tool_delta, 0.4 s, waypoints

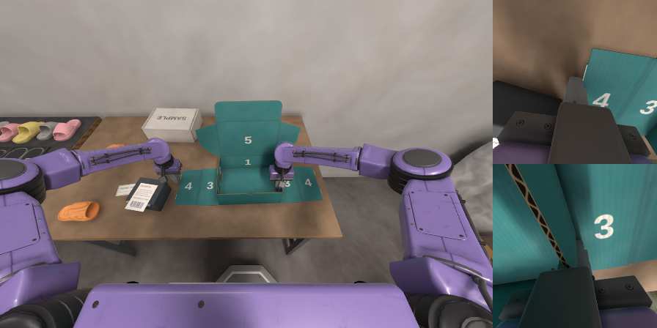R 143 657 371, 0 99 -11, 100 0 1, 7. L -328 654 410, 0 100 0, 100 0 3, 0. Base. Head 0 53. Camera 673, 0 79 61, 100 0 0

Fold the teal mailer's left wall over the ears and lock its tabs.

R500500515500500500498 L501507510 B500500500
